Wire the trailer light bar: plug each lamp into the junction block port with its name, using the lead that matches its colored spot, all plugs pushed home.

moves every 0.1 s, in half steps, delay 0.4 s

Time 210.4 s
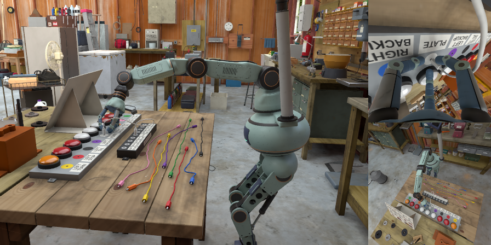C516 R414603592474580446463440429028t500477646i518511647m481511646e515538639

hold
Rt500500501
R501502503 B500501500
Rt500501500 B500502500
R501500506 B501503500
R502500508 B501504500
R501500510t500501499 B501505500
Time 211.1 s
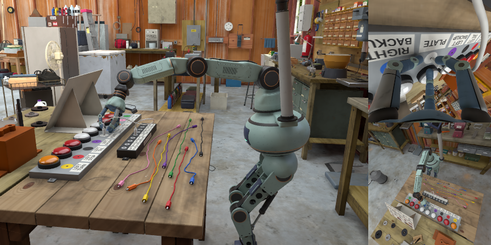C516 R414603593474580446463440429028t500477647i518511646m482511646e515538639

R503500509 B501506500
R504500512 B501507500
R505500515 B501508500
R504500517 B501508500
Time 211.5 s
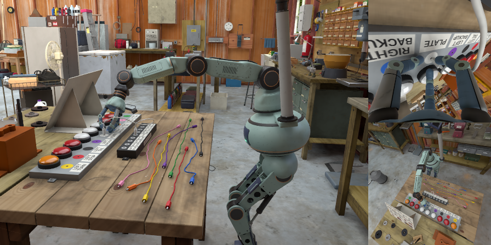C516 R414603593474580446463440429027t500478647i518511646m482511646e515536639

R504500519 B502509500
R506500520 B502510500
R506500520 B502510501
R506500520 B502511501
